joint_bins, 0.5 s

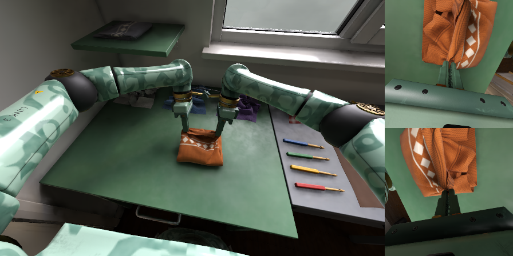R joints 89 14 -86 69 135 -113 1, 516 -49 826, -35 11 -93, 94 3 -35, 4. L joints 95 19 -96 71 139 -106 -7, 519 83 827, -35 -11 -93, -94 4 35, 4. Torso joints 239. Base. Head 8 52. Camera 184 10 1266, 61 8 -79, 14 -99 0

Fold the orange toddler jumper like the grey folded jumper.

126 124 128 117 131 125 123 0 125 124 128 118 131 125 123 0 128 128 128 128 128 128
